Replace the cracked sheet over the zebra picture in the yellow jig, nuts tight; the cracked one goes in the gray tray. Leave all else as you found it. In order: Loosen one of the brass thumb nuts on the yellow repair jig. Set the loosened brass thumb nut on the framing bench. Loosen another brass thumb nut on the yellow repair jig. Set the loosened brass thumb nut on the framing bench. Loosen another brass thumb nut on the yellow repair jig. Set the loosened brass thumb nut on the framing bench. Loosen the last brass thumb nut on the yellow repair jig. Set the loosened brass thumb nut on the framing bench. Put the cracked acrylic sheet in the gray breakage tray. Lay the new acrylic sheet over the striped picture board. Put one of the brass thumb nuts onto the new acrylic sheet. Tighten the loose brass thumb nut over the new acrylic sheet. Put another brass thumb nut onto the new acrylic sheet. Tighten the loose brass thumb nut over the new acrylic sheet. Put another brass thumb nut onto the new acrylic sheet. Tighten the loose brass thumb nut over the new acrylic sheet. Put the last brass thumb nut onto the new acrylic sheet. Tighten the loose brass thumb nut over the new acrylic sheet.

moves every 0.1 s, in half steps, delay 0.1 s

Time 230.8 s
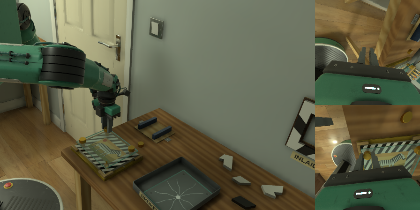C530 R461670485500600500569500427024e446568405 L458691525535586464561450439012e363658597

R494500500500614503500e500494506
R494500500501614501500
R494500500501614501500e500494506
R496500501501614504500
R496500501501614504500e500494506
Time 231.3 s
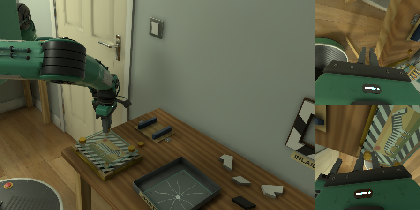C530 R461670485501600500468500405024e446565407 L458691525535586464561450439012e363659597

R496500501501614501500
R496500501501614501500
R496500501501614501500e500492508
R497500500500614503500
R497500500500614503500e500492511
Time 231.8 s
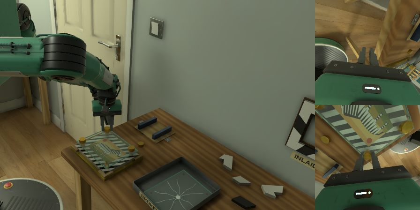C530 R461671485501600500401501484024e446563409 L458691525535586464561450439012e363658597

R497500500501614501500
R497500500501614501500e500492511
R497500500503614503500e498486513
R497500500503614503500e500502497
R497500500501614501500e502516487
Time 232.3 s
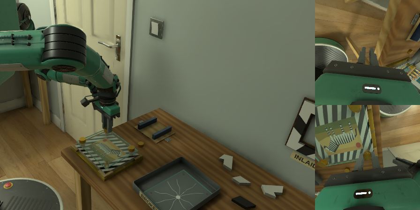C530 R462671485501600500439501580024e445558413 L458691525535586464561450439012e363658597

R499500499503614503500
R499500499503614503500e500498503
R497500497501614501500e500500500
R497500497501614501500e502512490
R497500497501614501500
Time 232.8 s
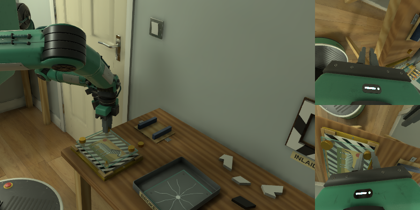C530 R461671485500600500542500591024e445559412 L458691525536586464561450439012e363658597

R497500497501614501500
R497500497501606501500e498488510
R497500497501566501500
R497500497500524500500
hold
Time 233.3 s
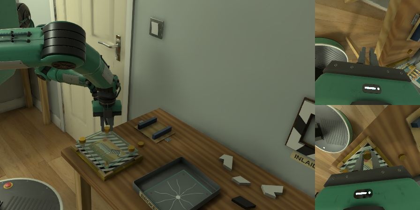C530 R461671485500600501598500521023e445557413 L458691525535586464561450439012e363658597

hold
R497500500500450500512
R496500501499400499500e503522489
R496500501499380499500e503522492
R497498500499380499500e502516490
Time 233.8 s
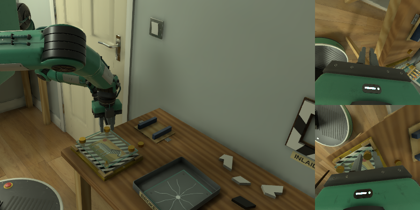C530 R461671485500600500585500552035e445559412 L458691525535586464561450439012e363658597

R499496499501382499500
R499498499501382499500e502518487
R499498499501382499500
R499498499499382499500e502514496
R497498497499384499500
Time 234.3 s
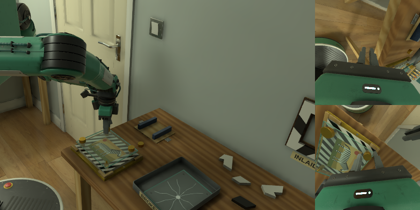C530 R461671485500600501489499599035e446564408 L458691525536586464561450439012e363658597

R497498500500382497500e500508494
R497500497501382499500
R499498499499382499500e500510494
R499498499500384497500e500506497
R499498499500382497500
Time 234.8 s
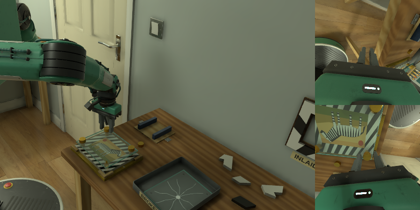C530 R461671485500600500406500534035e446566407 L458691525535586464561450439012e363658597

R497498497500382497500e500508494
R499498499500382500500
R500498497500382500500e500510494
R499500496500382497500
R497498497500382497500e500506497
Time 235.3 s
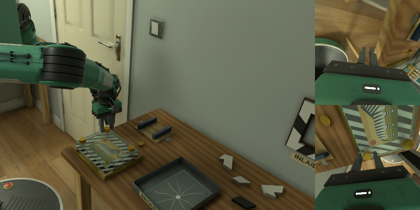C530 R461671485499600500429500430035e446568406 L458691525535586464561450439012e363658597

R497498500500382497500
R499498499501382499500e500506497
R499500499500382500500
R500498497500382497500e500502500
R497498497500390497500
